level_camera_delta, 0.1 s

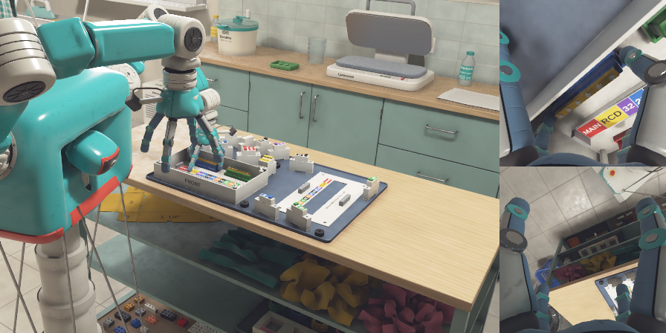R -115 389 936, 0 100 0, 25 0 97, 126, tips 0 -73 123, 72 0 123, 0 72 123, -72 0 123. L -119 724 1658, 1 100 2, 83 0 -55, 98, tips 0 56 123, 92 0 113, 0 -56 123, -90 0 114. Base. Camera 756, 1 40 91, 100 -4 0

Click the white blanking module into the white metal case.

R500500500 L501498500500500500501t500500500i503500497m500500500r496500497 B500500500
